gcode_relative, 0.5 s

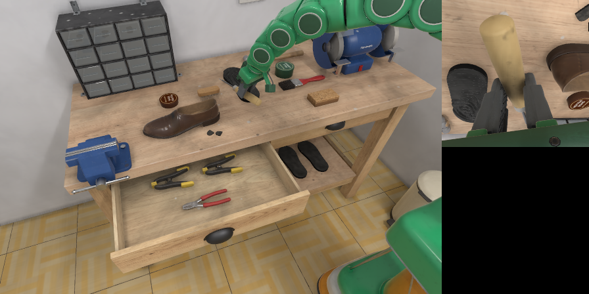R 686 448 1006, 37 14 -92, -33 94 1, 23. Camera -43 767 1557, 66 -20 -72, -32 -95 -3

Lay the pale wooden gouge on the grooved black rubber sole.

G91 G1 X105.8 Y-40.5 Z-17.0 A-0.3 B-0.3 C-15.9 S0.0
